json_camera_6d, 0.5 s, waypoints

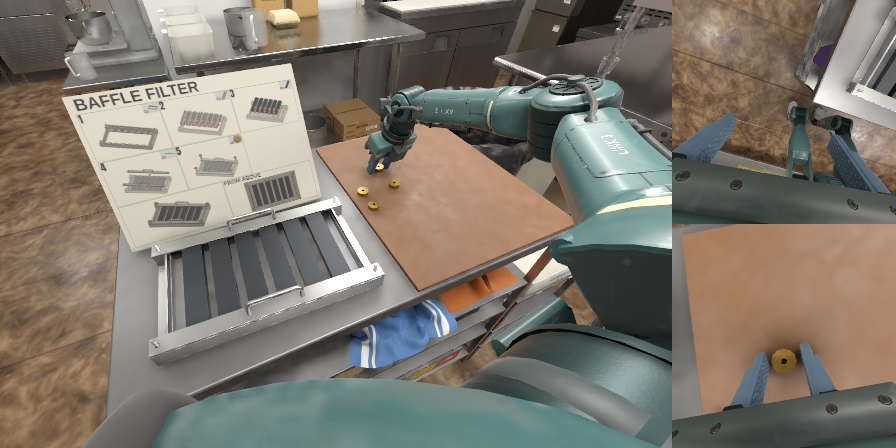R 112 -152 792, -18 43 89, 87 -35 35, 38. L -394 140 213, -1 70 72, 87 -36 35, 110. Base. Head -30 46. Camera 489, 0 -69 -72
{"right": {"position": [0.112, -0.152, 0.792], "rotation": [-0.461, -0.830, 0.312, 0.870, -0.353, 0.345], "gripper": 0.038}, "left": {"position": [-0.394, 0.140, 0.213], "rotation": [-0.501, -0.624, 0.600, 0.865, -0.356, 0.353], "gripper": 0.110}, "base": [0.000, 0.000, 0.000], "head": [-0.525, 0.804]}

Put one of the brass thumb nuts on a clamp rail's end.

{"right": {"position": [0.112, -0.151, 0.794], "rotation": [-0.465, -0.828, 0.314, 0.869, -0.359, 0.339], "gripper": 0.000}, "left": {"position": [-0.394, 0.140, 0.213], "rotation": [-0.501, -0.623, 0.600, 0.865, -0.356, 0.353], "gripper": 0.110}, "base": [0.000, 0.000, 0.000], "head": [-0.524, 0.804]}
